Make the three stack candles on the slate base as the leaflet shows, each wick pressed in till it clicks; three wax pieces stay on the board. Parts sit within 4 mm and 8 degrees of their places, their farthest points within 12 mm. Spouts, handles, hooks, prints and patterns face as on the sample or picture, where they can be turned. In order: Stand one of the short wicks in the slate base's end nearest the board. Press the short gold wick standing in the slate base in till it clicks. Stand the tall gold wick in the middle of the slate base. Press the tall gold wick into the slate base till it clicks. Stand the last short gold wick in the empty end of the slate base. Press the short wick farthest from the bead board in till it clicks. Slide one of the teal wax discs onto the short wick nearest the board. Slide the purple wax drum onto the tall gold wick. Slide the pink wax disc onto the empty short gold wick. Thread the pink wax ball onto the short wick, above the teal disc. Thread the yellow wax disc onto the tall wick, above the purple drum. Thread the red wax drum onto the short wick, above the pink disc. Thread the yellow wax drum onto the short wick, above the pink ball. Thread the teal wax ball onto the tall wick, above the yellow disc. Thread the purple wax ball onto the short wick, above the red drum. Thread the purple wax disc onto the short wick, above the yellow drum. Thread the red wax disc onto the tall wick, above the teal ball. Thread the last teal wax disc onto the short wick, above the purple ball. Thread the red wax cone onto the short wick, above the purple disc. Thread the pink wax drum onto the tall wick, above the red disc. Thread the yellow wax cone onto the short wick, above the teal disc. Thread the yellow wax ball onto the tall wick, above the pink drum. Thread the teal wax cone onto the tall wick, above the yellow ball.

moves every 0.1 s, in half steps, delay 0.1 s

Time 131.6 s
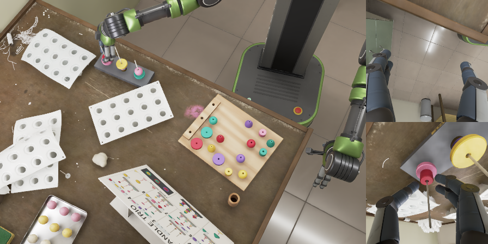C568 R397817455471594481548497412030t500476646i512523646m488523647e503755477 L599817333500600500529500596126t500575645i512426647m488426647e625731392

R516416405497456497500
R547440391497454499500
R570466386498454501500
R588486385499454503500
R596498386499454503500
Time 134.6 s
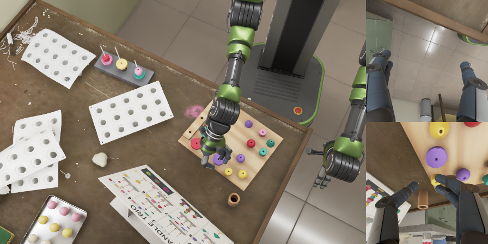C568 R512823337518594471581502558031t500475646i512523646m488523647e536754446 L599817333500600500529500596126t500575645i512426647m488426647e625731392

R529500491
R512498497499496498500
hold
R501498502
hold
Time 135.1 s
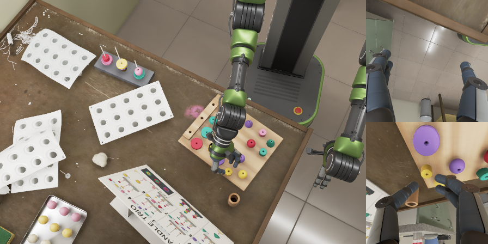C568 R518823335522593472578500562031t500475646i512523646m488523647e537753445 L599817333500600500529500596126t500575645i512426647m488426647e625731392

R501500502
R502510499
R503524497
R503536497
R503542497
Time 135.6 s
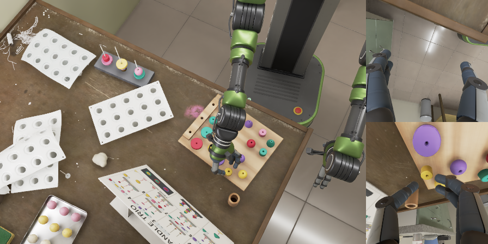C568 R518826334522593472578500562031t500475646i512523646m488523647e537752443 L599817333500600500529500596126t500575645i512426647m488426647e625731392

R502540499
R503536501
R501524502
hold
hold
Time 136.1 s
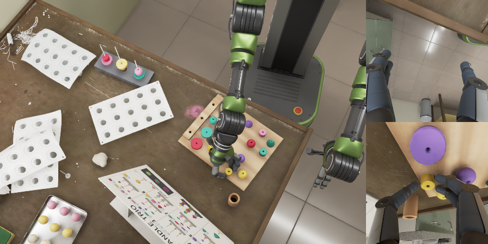C568 R518833334522593472578500562031t500475646i512523646m488523647e536750440 L599817333500600500529500596126t500575645i512426647m488426647e625731392

Rt500505500i500496500m500496500
Rt500511500i500490500m500495500
Rt500505500i500495500m500495500
Rt500503500i500495500m500495500
Rt500503498i500498499m500498499
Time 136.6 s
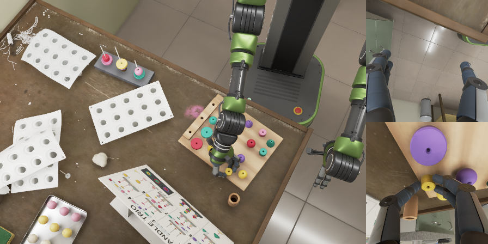C568 R518833334522593472578500562022t500480646i512519647m488519647e536750440 L599817333500600500529500596126t500575645i512426647m488426647e625731392

Rt500508497i500496498m500497498
Rt500510497i500494498m500495498
Rt500507498i500494498m500496499
R501494502m500495499
R501478504
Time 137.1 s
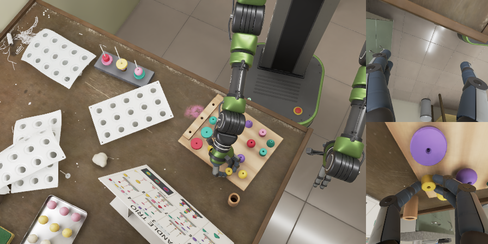C568 R518833334522593472578500562020t500482645i512519647m488520647e536750440 L599817333500600500529500596126t500575645i512426647m488426647e625731392

R497458510499502498500
R476446536499506498500
R449442566499512498500
R427450596500516500500
R415454611500518500500t500507498i500493498m500494498
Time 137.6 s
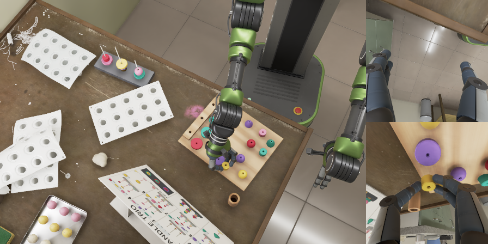C568 R513825340522593471580500559020t500482645i512519647m488520647e536754447 L599817333500600500529500596126t500575645i512426647m488426647e625731392

R409458618500520500500m500493498
R408460619500520500500t500508497i500492497
R408462619500520500500
R408464621500520500500
R408464621500520500500
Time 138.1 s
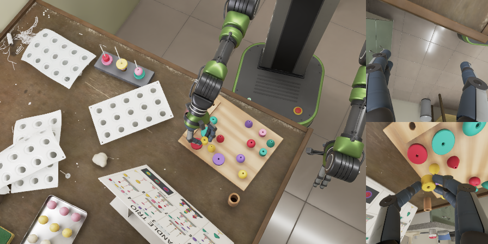C568 R493817364517593468588500547019t500483645i512518646m488519647e536763469 L599817333500600500529500596126t500575645i512426647m488426647e625731392

R408462621501520502500
R408462621501520502500
R408462619503520501500
R408462619502520499500
R408462619500520500500
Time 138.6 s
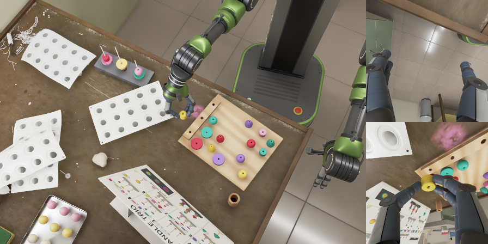C568 R474809388513593466594500534019t500483645i512518646m488519647e537765480 L599817333500600500529500596126t500575645i512426647m488426647e625731392

R408462619500520500500
R410464620500520500500
R408462619501520502500t500505499i500494499m500495499
R408462621503520501500t500506498i500494498m500494498
R408462619501520502500t500507498i500493498
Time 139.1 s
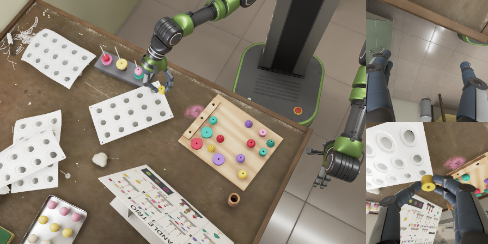C568 R455802411508593464598500521020t500482645i512518647m488519647e536766485 L599817333500600500529500596126t500575645i512426647m488426647e625731392

R409462618500520500500t500506498i500494498m500495498
R409466618500520500500
R412470615502518499500t500507498
R427482598503516501500t500506498
R445494574503512501500
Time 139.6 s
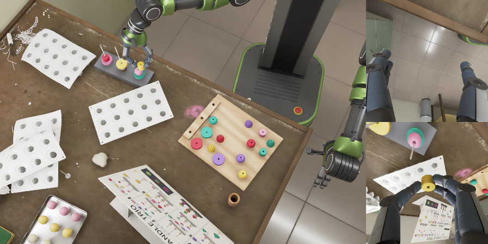C568 R436796433504593464600499508019t500482645i512518647m488519646e530765486 L599817333500600500529500596126t500575645i512426647m488426647e625731392

R468502545501508502500
hold
hold
hold
hold
R501502504504502499500
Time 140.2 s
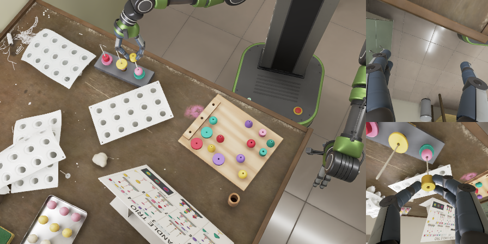C568 R432797438502593464600500505019t500482645i512518647m488519646e529765486 L599817333500600500529500596126t500575645i512426647m488426647e625731392

R501506504506500498500
R501510504507500497500
R503514501507500497500
R503518501
R503524501
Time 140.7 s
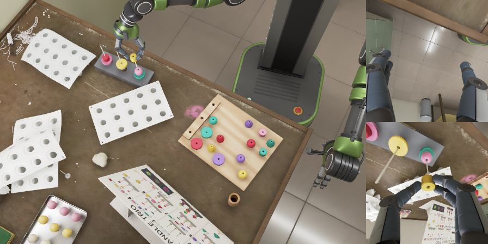C568 R432799439503595468600498504019t500482645i512518647m488519646e528764485 L599817333500600500529500596126t500575645i512426647m488426647e625731392

R503538501
R503554503
R503570501
R503578501
R503570501
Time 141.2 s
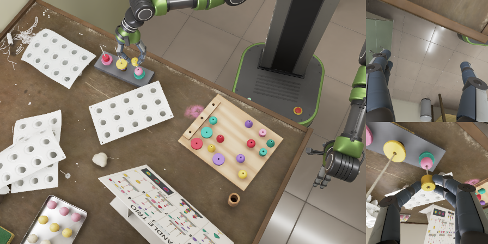C568 R432809439504595468600498504019t500482645i512518647m488519646e529765486 L599817333500600500529500596126t500575645i512426647m488426647e625731392

R503552501t500504499i500496499m500496499
R503530503t500501500i500498500m500499500
R503514503t500499500i500501500m500501500
Rt500498500i500502500m500502500
Rt500497500i500503500m500503500
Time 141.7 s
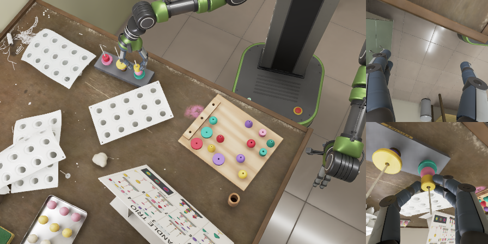C568 R432817439504595468600498504021t500481646i512519647m488520647e530765486 L599817333500600500529500596126t500575645i512426647m488426647e625731392

Rt500497500i500504500m500504500
Rt500496500m500503500
Rm500501500
hold
Rm500499500
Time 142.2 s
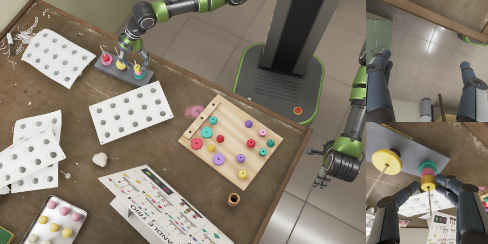C568 R432817439503595468600498504031t500476646i512524647m488523647e530765486 L599817333500600500529500596126t500575645i512426647m488426647e625731392

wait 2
R501478502
R500454500
R502418499500496500500
R507392497498494501500
R527382483498490501500
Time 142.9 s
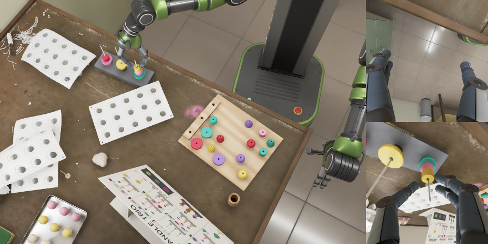C568 R432808439504595468600498506030t500476646i512524647m488523647e529765486 L599817333500600500529500596126t500575645i512426647m488426647e625731392

R551392467498486501500t500499500m500501500
R579434445498482501500
R599478430498482501500i500501500
R611518423497482499500m500501500
R614538420497482499500t500499500m500501500
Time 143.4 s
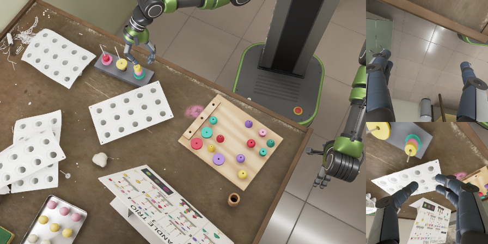C568 R447796428506594468599499516032t500475646i512524647m488524647e535766486 L599817333500600500529500596126t500575645i512426647m488426647e625731392

R614548420497482499500
R614550420497482499500m500501500
R614552420496484500500
R615552422496484501500t500499500i500501500m500501500
R615552422496484501500
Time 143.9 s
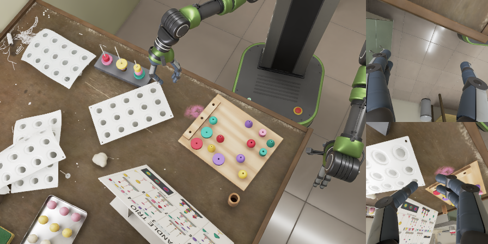C568 R469806412510594468596499527034t500474646i512525647m488525647e546767491 L599817333500600500529500596126t500575645i512426647m488426647e625731392

R614552420498482501500m500501500
R614552420497482499500
R612552420497482499500i500501500m500501500
R611552423497484499500
R608550425497484499500
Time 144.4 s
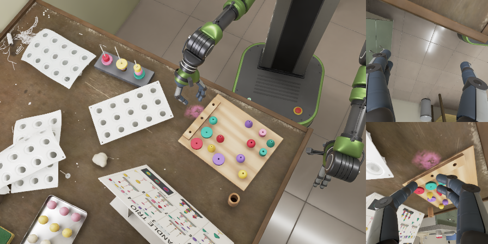C568 R492817396514594468592500538036t500473646i512526647m488526647e548767493 L599817333500600500529500596126t500575645i512426647m488426647e625731392

R591542438497486499500
R571530452497490499500
R545518471497494499500
R523508487498496501500
hold
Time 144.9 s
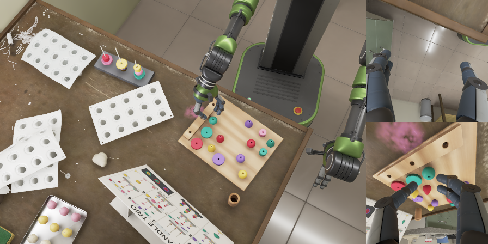C568 R505823387516593468590500545036t500473646i512526647m488526647e547767492 L599817333500600500529500596126t500575645i512426647m488426647e625731392

hold
hold
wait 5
R501512497
R504524494
R504536494
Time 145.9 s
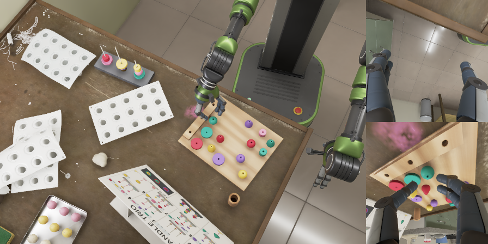C568 R505824387516593468589500545036t500473646i512526647m488526647e547767492 L599817333500600500529500596126t500575645i512426647m488426647e625731392

R505542496499502498500
R504542499
R503538501
R503526501500500500500
hold
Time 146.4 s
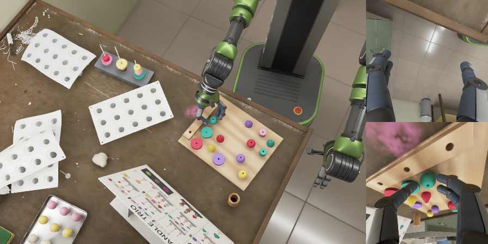C568 R506832386517593468590499544036t500473646i512526647m488526647e546767490 L599817333500600500529500596126t500575645i512426647m488426647e625731392

hold
Rt500505500i500495500m500496500
Rt500506500i500494500m500495500
Rt500506500i500494500m500495500
Rt500506500i500494500m500495500
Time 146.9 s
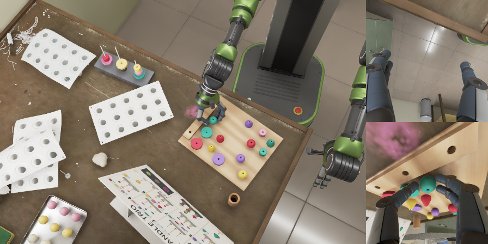C568 R506833386516593468590500544030t500477646i512523647m488524647e546767490 L599817333500600500529500596126t500575645i512426647m488426647e625731392

Rt500501499i500498499m500495500
Rt500503499i500497499m500499500
Rt500506498i500495498m500497499
Rt500510497i500493498m500495498
R501496502t500511496i500492497m500493497
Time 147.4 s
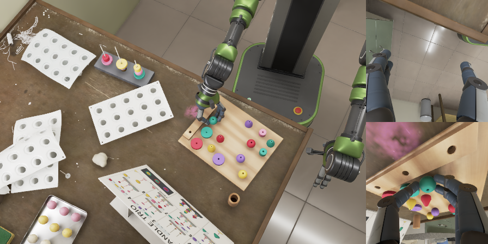C568 R506833386516593468590500544025t500479646i512521647m488521647e546767490 L599817333500600500529500596126t500575645i512426647m488426647e625731392

R501480502i500491498
R495460504t500509497i500491497m500493498
R471444520500504500500
R445436541500510500500
R419436561500514500500
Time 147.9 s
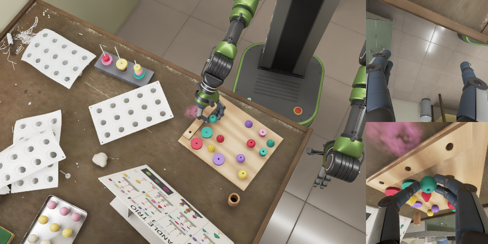C568 R504827387516593468590500544023t500480645i512521647m488521646e547767492 L599817333500600500529500596126t500575645i512426647m488426647e625731392

R403440571500516500500
R395442577500518500500
R391444578500518500500
R390446581501518502500
R390446581501518502500
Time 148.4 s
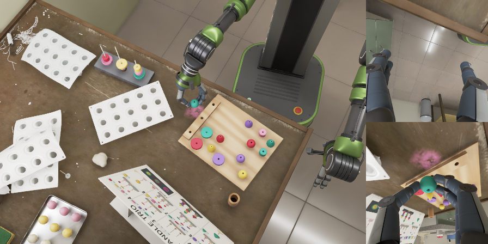C568 R484816401513593466594499533023t500480645i512521647m488521646e548767493 L599817333500600500529500596126t500575645i512426647m488426647e625731392

R390446581501518502500
R389444579501518502500
R390446581500518500500
R390444581500520500500
R390444581501520502500
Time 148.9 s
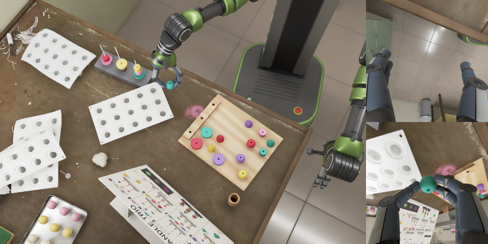C568 R462805416508593464598500521023t500480645i512521647m488521646e543766489 L599817333500600500529500596126t500575645i512426647m488426647e625731392

R390444581501518502500
R390446581503518501500
R390446581502518499500
R390444581500518500500
R392444580500518500500
